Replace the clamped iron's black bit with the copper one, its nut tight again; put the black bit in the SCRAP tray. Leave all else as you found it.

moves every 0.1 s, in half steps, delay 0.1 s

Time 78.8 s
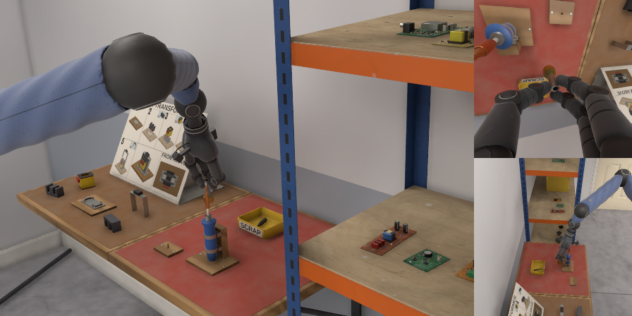C520 R473657629507593537438475574002t500485676i515514679m485505676e456550491

R497414448498524502500e469472455
R499414449498524502500e469474455
R498414451498524500500e468474456
R498416451498526500500e468472460
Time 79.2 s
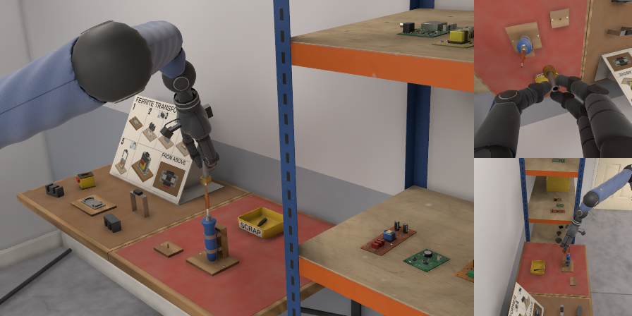C520 R473636616515593535455475586002t500485676i515514679m485505676e449544480

R498430453498524500500e471480465
R497462456498522502500e480496469
R497498465498518502500e491508476
R498528481e501516486
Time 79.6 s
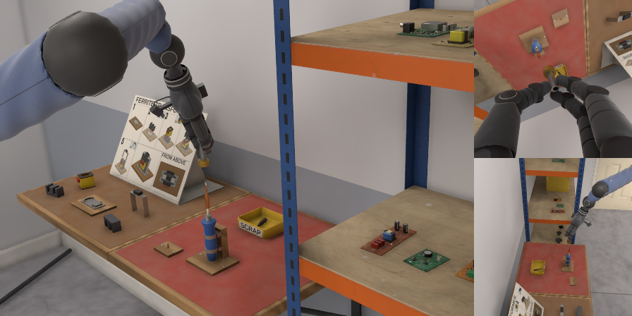C520 R473623605521593531471475593002t500485676i515514679m485505676e443539471

R497536495
R498520502
hold
Ri500489496
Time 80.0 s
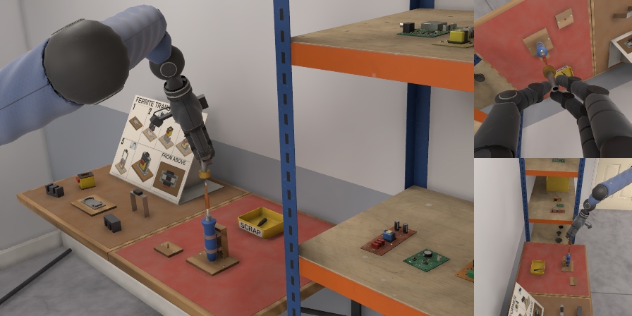C520 R474629602522593530475476594002t500485676i515514679m485505676e443542470

hold
hold
hold
R496506499
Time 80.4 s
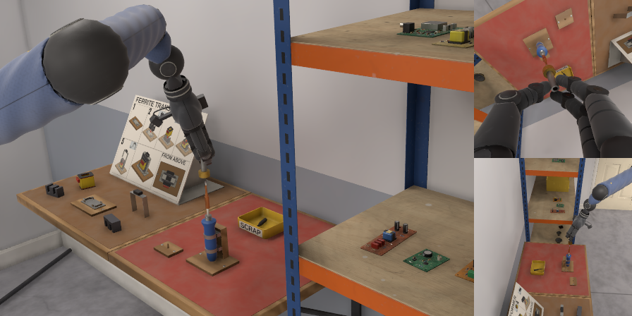C520 R474629602522593530475476594002t500485677i515513679m485505676e443542470

R494516499502500498500
R496522499
R498528502
R495536505495500497500
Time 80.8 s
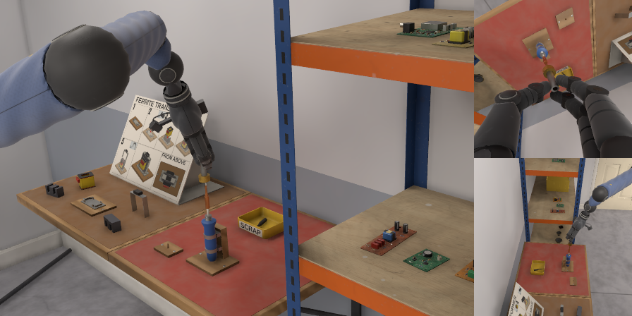C520 R473631602522593531475475593002t500485677i515513679m485505676e444544469

R492540507491500492500e515498528
R490536508491500492500e513494527
R491528506493500494500
R495520503
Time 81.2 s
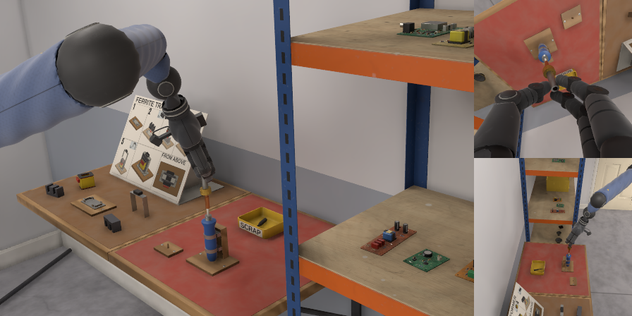C520 R473640603525593527474480594002t500485677i515513679m485505676e447544475

R498512500
R499504496
R499502496
R501504496498500500500
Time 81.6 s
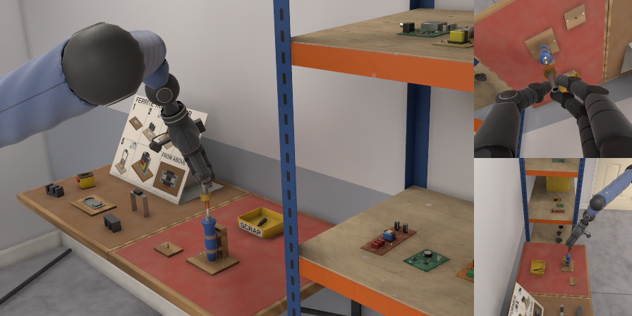C520 R472644603527593525473482595001t500486676i515513679m485505676e448544476

R503504495500500500500
R503506495507500506500
R501508496514500509500
R498504498511500506500
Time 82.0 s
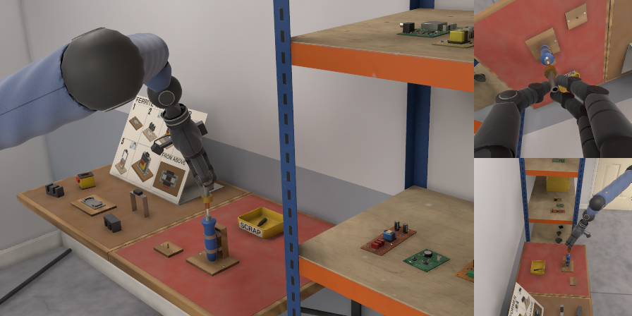C520 R473646602525593527474480594001t500485677i515514679m485505676e448547474

R498498500
hold
hold
hold
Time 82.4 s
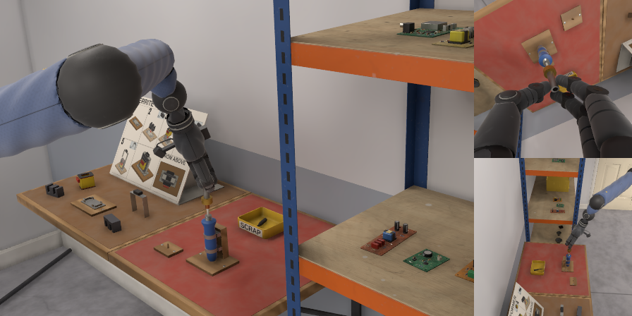C520 R473647602523592531474475593001t500485677i515513679m485505676e447550470

hold
hold
Rt500505498i500488495
R498502502
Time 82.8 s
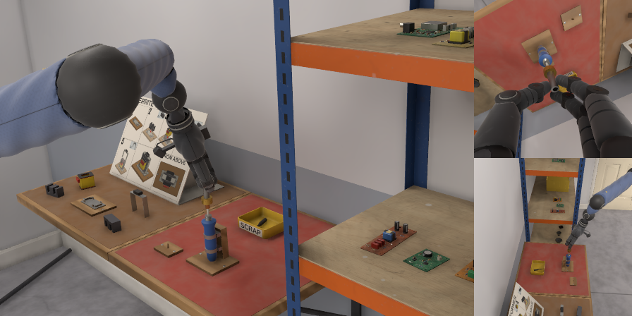C520 R473647601523592531475475593001t500485677i515513679m485505676e447551470

R496518501498500500500
R496528501496500499500
R498530502e507508508
R498522502
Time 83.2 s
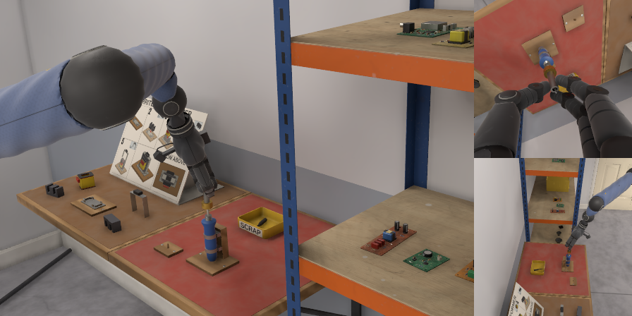C520 R473650602523593530474476594002t500485677i515513679m485505676e448552471

R496512499
R496506499
R498504500
R498502502
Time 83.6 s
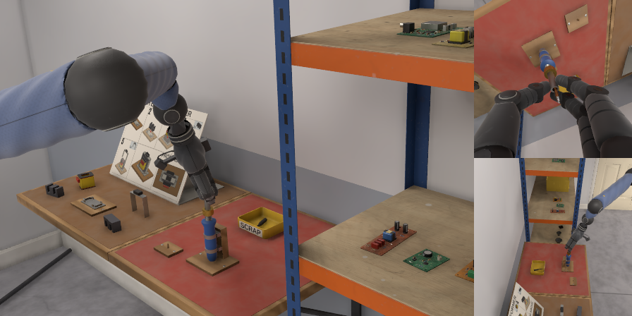C520 R473654602523593529474477594002t500485677i515513679m485505676e449553472

hold
hold
hold
hold
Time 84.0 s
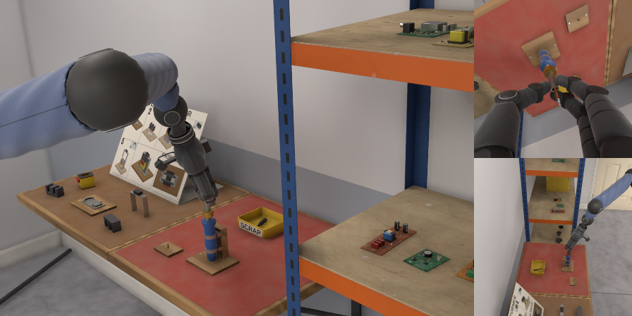C520 R473655602523593529474477594002t500485677i515513679m485505676e449553472

hold
Rt500504499i500492497
R496496499500502502500t500501500i500498499
Rt500499500i500501500m500501500
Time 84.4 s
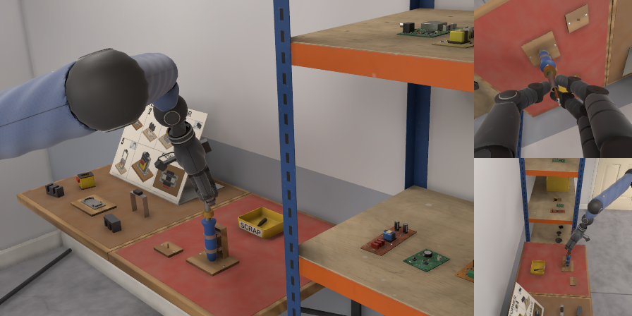C520 R473655602523593529474477594002t500485677i515513679m485505676e449553472

R498498502498498500500t500498500i500502500m500503500
R498502502491484502500t500496499i500503499m500504500
R497510503483466504500t500495499i500504499m500506500
R497518503476452507500t500488500i500512500m500517502e518482551
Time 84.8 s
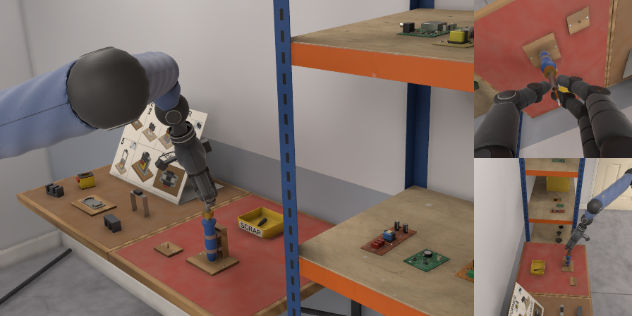C520 R473656602520594528471479593007t500482677i515516679m485508676e450552474

R497520505472444508500t500489500i500513500m500519502e520470568
R495520505470440508500i500509500
R495520505470442508500
R495516505474452507500m500503500
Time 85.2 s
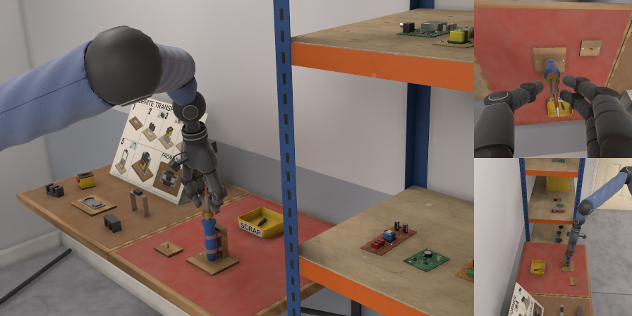C520 R473661602506599513436493576033t500471676i515528678m485525678e454546488

R495510503481458504500m500502500
R496506501489442502500e504484540
R496502501496420499500
R498498500500410498500
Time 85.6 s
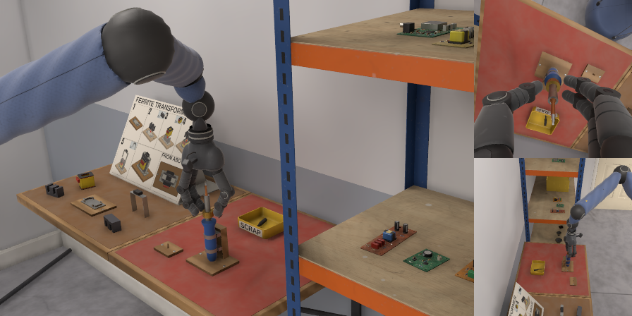C520 R472664602499600500411499545036t500470676i515529678m485529678e456542502

R498498500500408500500e497488505
R498500502500408500500
R497500503500408500500e496486507
R498500500500408500500
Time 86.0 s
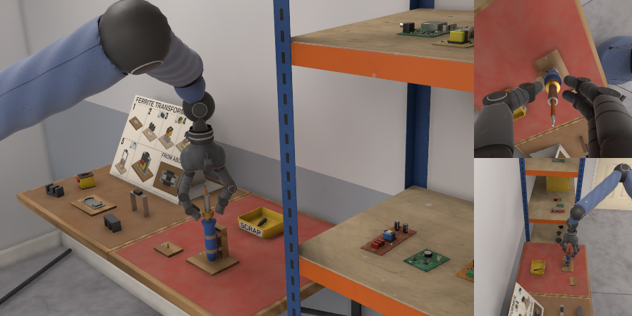C520 R472664602499600499403499476037t500470676i515529678m485529678e455539503

R498498502500408498500
R496500499500406498500e495488505
R498500500500406500500
R498498502500408500500e496488507
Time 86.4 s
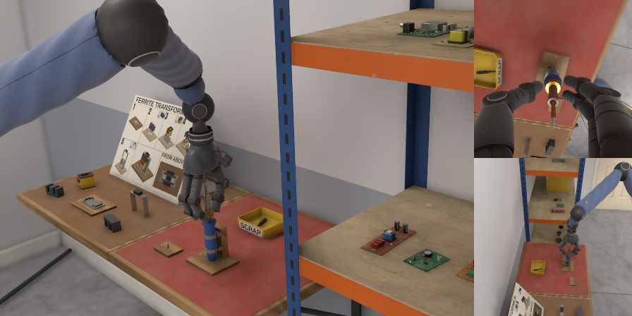C520 R472665602500600499435499424037t500470676i515529678m485529678e454535505

R498498502500408500500
R496498501500408500500e494486509
R496500499500414500500
R498498500500448500500
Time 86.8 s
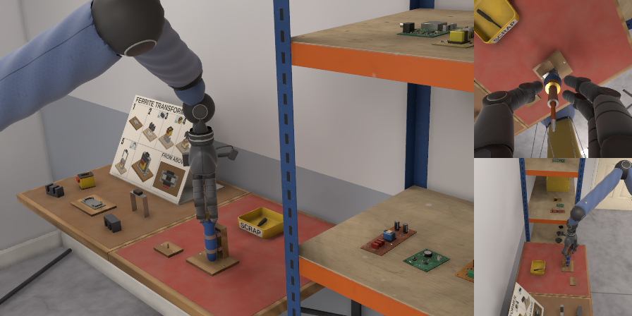C520 R472666602499600499510499401037t500470676i515529678m485529678e453531507

R498498502500482500500
R498498502
hold
Rt500504500i500495499m500496500
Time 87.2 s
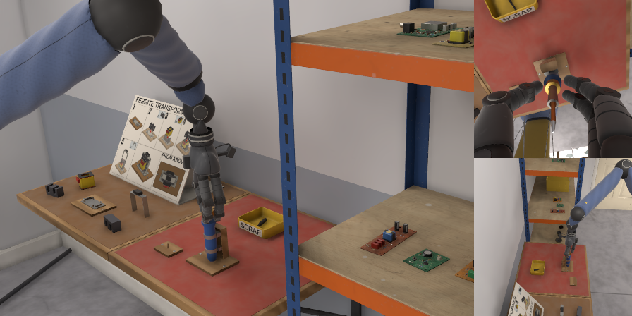C520 R472666602499600499534499406037t500470676i515529678m485529678e452530508

R498496502500504500500t500511500i500489499m500489500
Rt500507498i500493498m500495499e508516491
R497496503500504498500t500501500i500498500m500498500
R498496502500506500500t500502500i500500501m500499500
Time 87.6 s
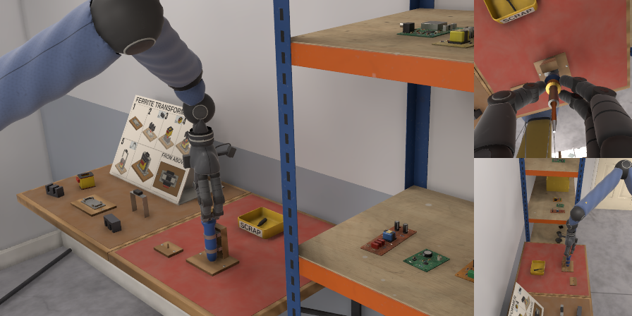C520 R472666602499600499532499405022t500477676i515521677m485522677e453531507

R496496501500506500500t500514496i500491498m500489497
R496498501500504500500t500525489i500481493m500480493
R498498500500504500500t500530485i500478490m500478491
R498496498500508500500t500525488i500483493m500483493
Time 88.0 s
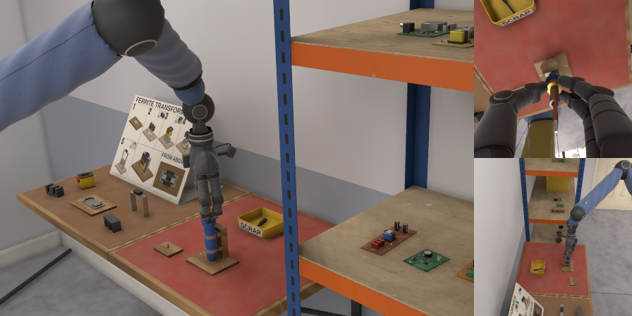C520 R472666603499600499528500404014t500481675i515517676m485517676e453532507

R497496497500512500500t500525488i500483493m500482493
R496496499500520500500
R498496500500550500500
R496498499498580500500e509520494
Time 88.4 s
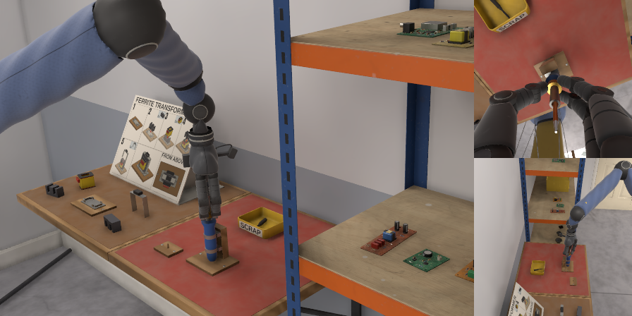C520 R472666603499600500514500401013t500481675i515516676m485517676e453533506

R496498499498592500500
R496498499500594500500e508520491
R494500499500594500500
R494500499500594500500
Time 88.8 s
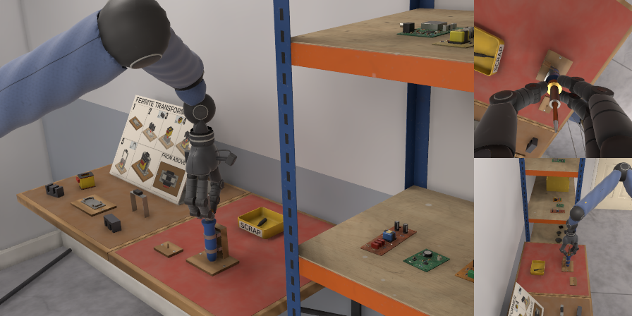C520 R472666603499600500447499415013t500481675i515516676m485517676e455537505

R494500499500594500500e507522495
R494500501498596500500
R494500501498596500500t500524489i500484494m500483493e509520498
R494500501500594500500
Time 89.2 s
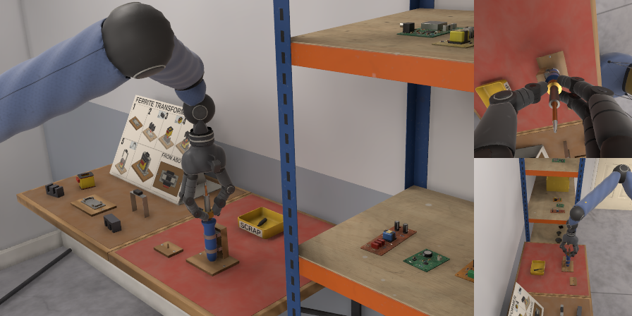C520 R473666602500600499404500471013t500481675i515516676m485517676e456540503

R493500503500594500500e507520495
R493500503500594502500
R493500503500594502500e507520495
R493500503500594500500
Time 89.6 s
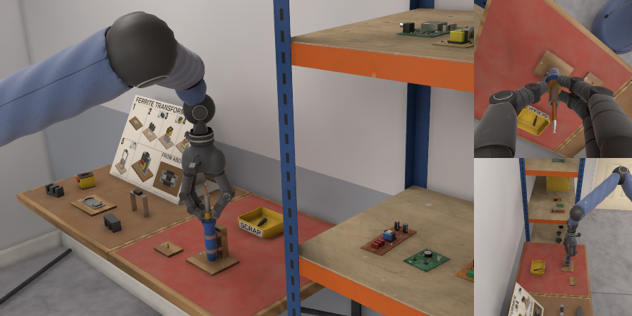C520 R472666602500600499409500541013t500480675i515516676m485517676e458544502

R493500505500594500500i500486495m500484494e507520495
R495500505500594500500t500524490
R495500505500594500500m500485494e507520497
R495500505500596500500t500523490
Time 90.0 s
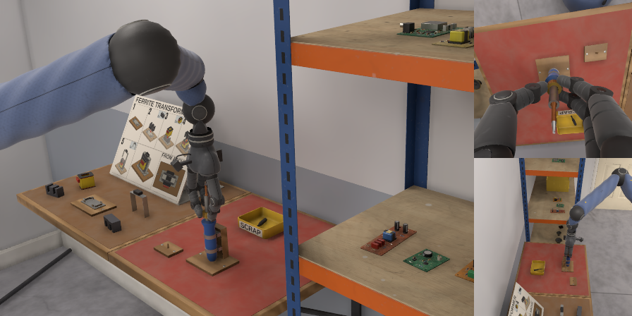C520 R472666602500600499459501591014t500480675i515516676m485517676e459547501

R497500505500596500500t500523490i500487495e505518495
R497500505502594500500t500522490i500488495m500486495
R497500505502594500500t500521491i500489496m500487495e505520495
R497500505500594500500
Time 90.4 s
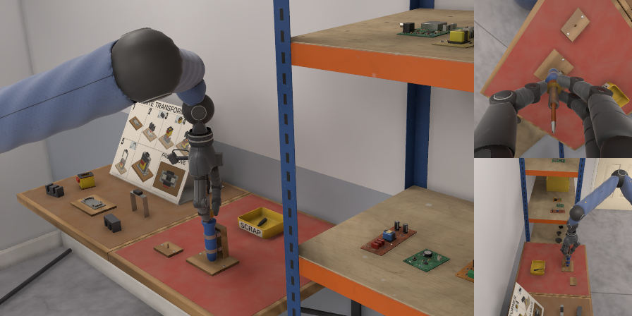C520 R472666602500600499529501596014t500480676i515516676m485517676e459550500

R499500506500594500500e505516497
R499500506500594500500
R499500504500594498500e505520495
R499500504502566498500
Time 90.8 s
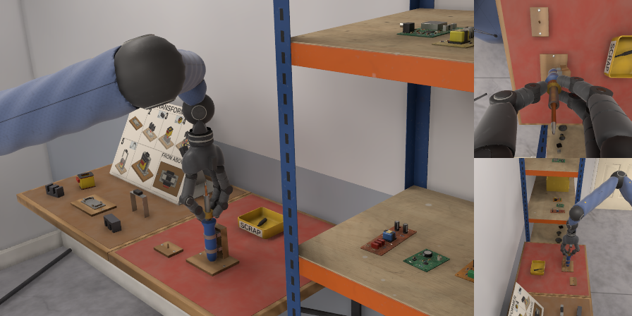C520 R472666602499600499585501553014t500480676i515516677m485517676e460553500

R499500504502528500500
hold
hold
R499500504500496498500t500514495i500493498m500492498e497490503
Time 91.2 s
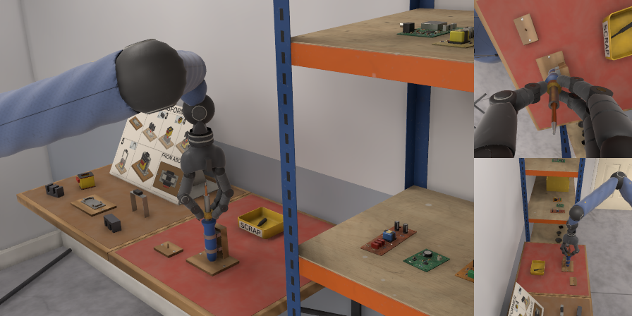C520 R472666602499600499594501534014t500480676i515516677m485517676e461555500

R499500504500494498500t500503499i500498500m500498500e495480505
R499500504500488500500t500499500i500501500m500501500e495482505
R500500502500478500500t500498500i500502500m500502500e495484503
R500500502500450500500t500497500i500504500m500504500
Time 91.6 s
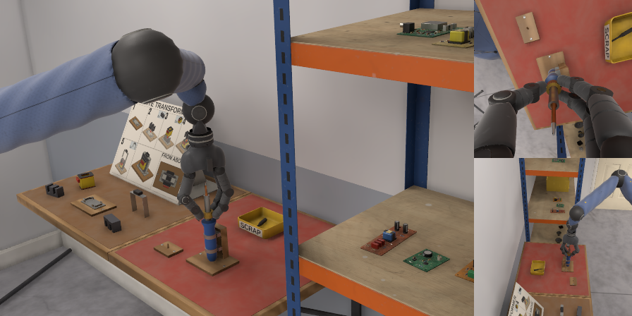C520 R472666602499600499591501541017t500478676i515517677m485518677e460551501

R498498502500422500500t500496500i500507500m500505500e498490502
R498498502500410500500t500496500i500507501m500506501
R498496500500408498500t500496500m500505501e496488501
R498496500500408500500t500499501i500503501
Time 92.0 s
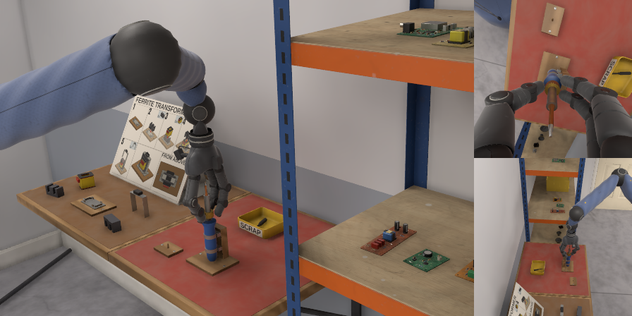C520 R472667603499600499553501585028t500473676i515524677m485523677e459548502

R498496502500408500500i500502500m500502500e496486501
R498498502500410500500t500501500
R496496501500410500500m500501500e501504496
R498496500500410500500
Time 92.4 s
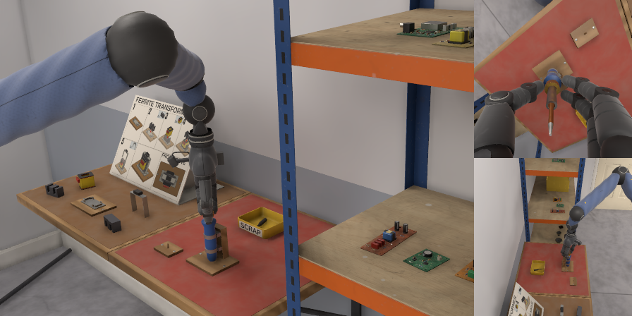C520 R472666603499600499486501599031t500472677i515526678m485526678e458544503

R498498500500410500500
R498498502500410500500e497490503
R498496502500410500500
R496496501500408500500e496486501
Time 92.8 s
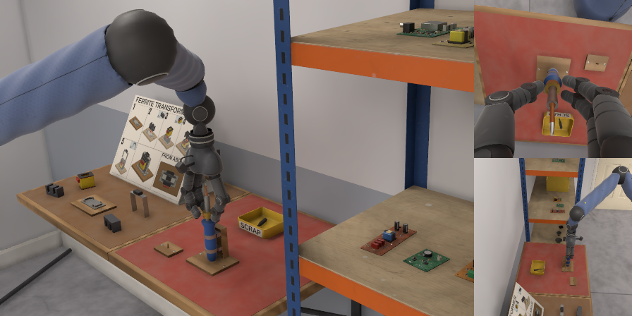C520 R472667602499600499425500567031t500472676i515526678m485526678e457543503

R496498499500408500500
R498496502500408498500
R498496502500408498500e495488505
R498498500500408500500
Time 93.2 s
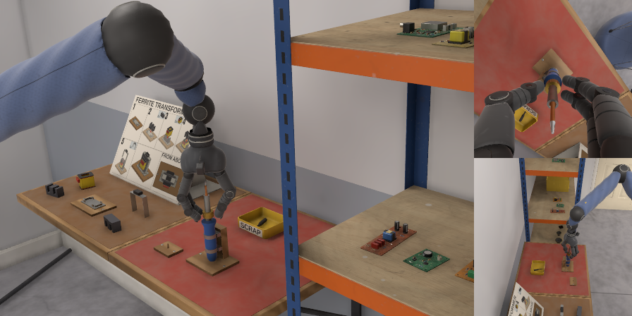C520 R472666603500600499400500502031t500472676i515526678m485526678e456540504

R496498501500408500500e495486505
R498496502500408500500
R498496500500406500500e494484507
R498498500500404500500
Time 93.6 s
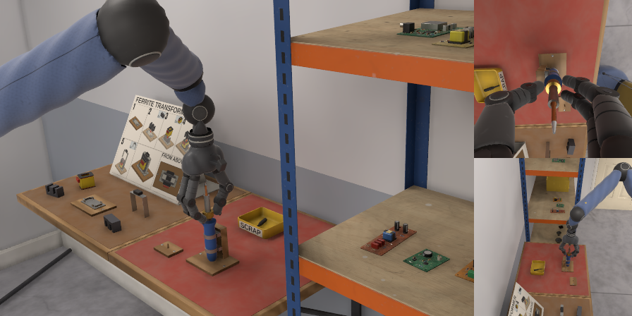C520 R472666603499600499418499443031t500472676i515526678m485526678e455536505

R496498501500404500500
R496496501500404500500e494486507
R498496500500404500500
R498496502500404500500e492480507
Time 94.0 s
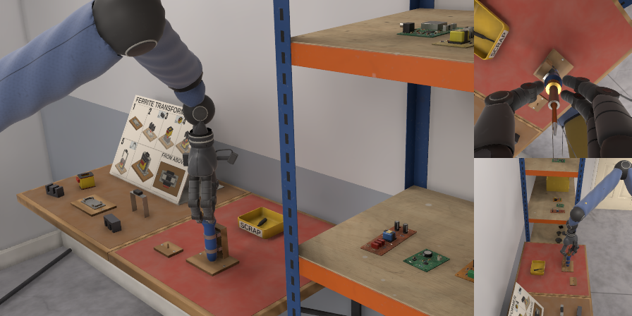C520 R472667602499600499478499402031t500472676i515526678m485526678e453532507

R498498502500404500500
R498496502500404500500
R498498500500404500500e492484507
R498496500502404500500
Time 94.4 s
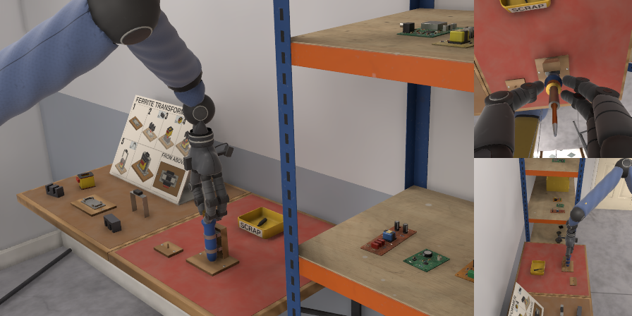C520 R472667603499600499558499418031t500472676i515526678m485526678e451528510

R498496500500406500500e492482510
R496496501500404500500
R496498501500420500500
R498496502500458500500
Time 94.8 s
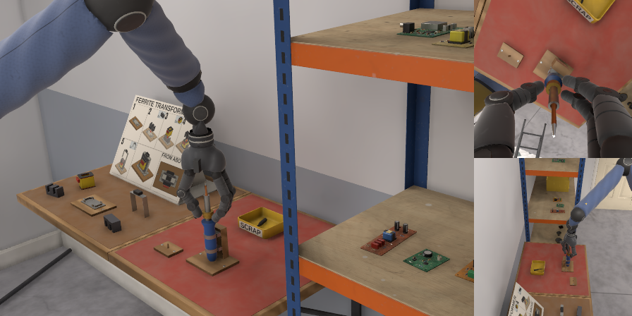C520 R472666603499600499597501477031t500472676i515526678m485526678e449523512

R500496500500488500500
hold
hold
R496498501500502498500t500505500i500496500m500496500
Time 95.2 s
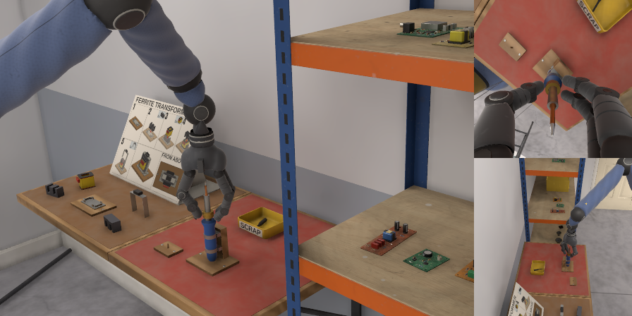C520 R472666602499600499599501489031t500472676i515526678m485526678e449522513

R496498501500504498500e510518490
R496496499500506500500t500505500i500496500m500496500e514526484
R498496500500506500500t500505500i500496500m500496500e513526486
R498498500500506500500t500499500i500496500m500496500e513526488
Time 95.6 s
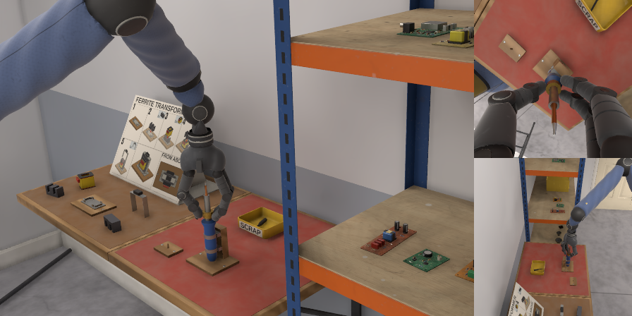C520 R472666602500600499599500485023t500477677i515522678m485522678e450524511

R498496502500506500500t500503499i500499500m500499500e513526488
R500496502500512500500t500512496i500494498m500494498
R498498502500522500500t500521491i500487495m500487495
R498498500500550500500t500526488i500484493m500484493
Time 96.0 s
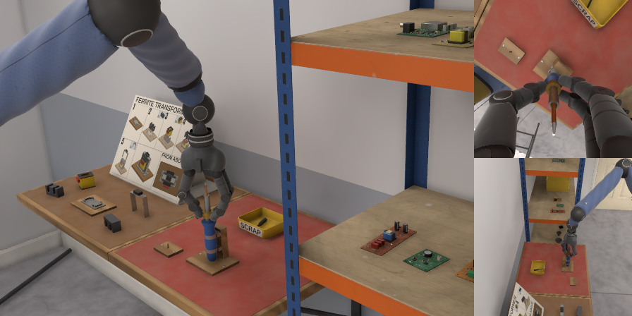C520 R472666602499600499597501477017t500478677i515518677m485518677e452528509

R500496500500580500500t500521491i500488495m500487495
R500496500500594500500t500522491i500487495m500486495e508520493
R498496500500596500500t500523490m500486495
R498494500498596500500
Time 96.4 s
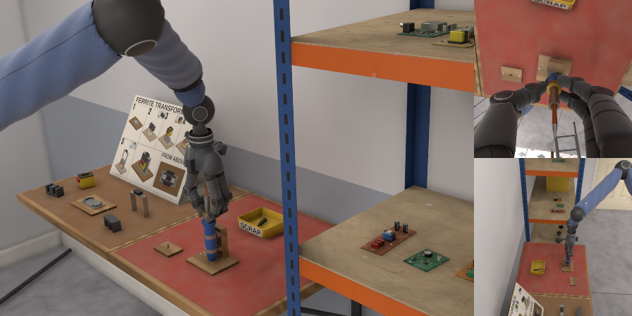C520 R472667603499600500568500426014t500480676i515516676m485517676e453532507

R498496498498596500500e509522494
R498496498500598500500t500521491
R497496497500598500500e506520489
R497496497500596500500i500488496m500487495
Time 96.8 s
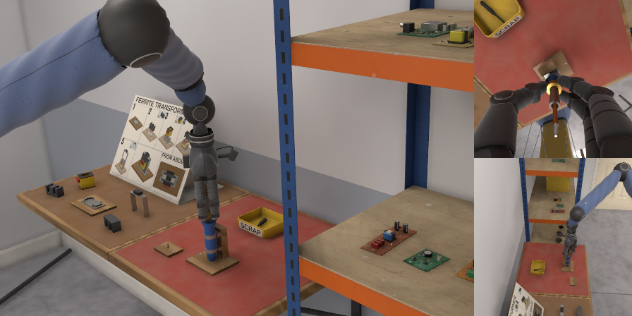C520 R472667603499600499501499400014t500480676i515516676m485517677e455536505

R496496499500596500500
R496496499500596500500e508520493
R494496499500596500500t500520492i500489496m500488496
R494496499498596500500e507518495
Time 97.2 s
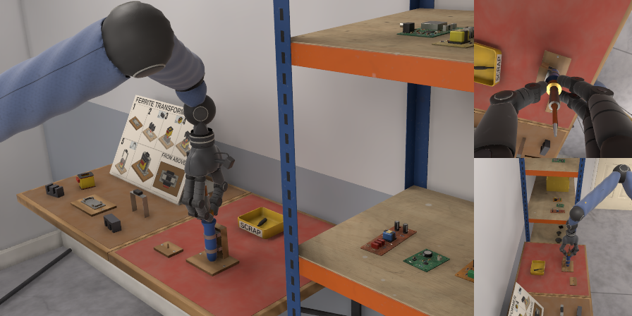C520 R472667603499600500441499420014t500480676i515516677m485517677e456540503

R494496499498596500500t500519492i500490496m500489496
R494496501500596500500i500491497e505518495
R494496501500596500500t500518492m500490496
R494496501500596500500t500518493e505516495
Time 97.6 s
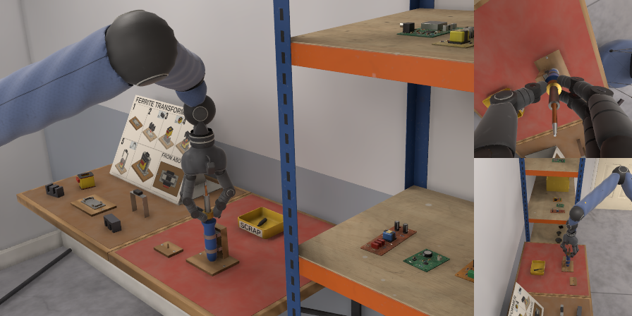C520 R472667602500600499401499489015t500479676i515516677m485517677e457543502

R493496503500596500500i500492497
R493496503500596500500m500490497
R493496503500596500500e505518495
R495496503500596500500
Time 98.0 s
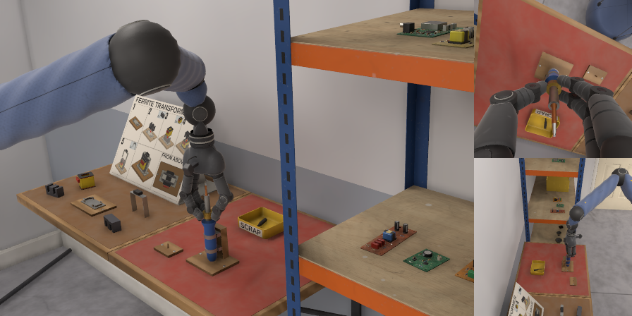C520 R472667602499600499419500559015t500479676i515516677m485517677e458547501

R495496505500596500500t500517493m500491496e505514497
R495496505500596500500t500516494i500493498m500491497
R495496505500596500500m500492497
R497496505500596500500e505516497
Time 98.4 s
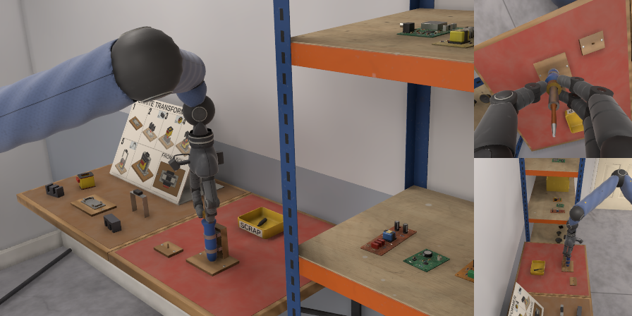C520 R472667602500600499470501595015t500479676i515516677m485517677e459550500

R497496503500596500500
R497496503500596500500t500515494i500494498e505516497
R497498503500596500500
R497496503500596500500m500493498e503512497
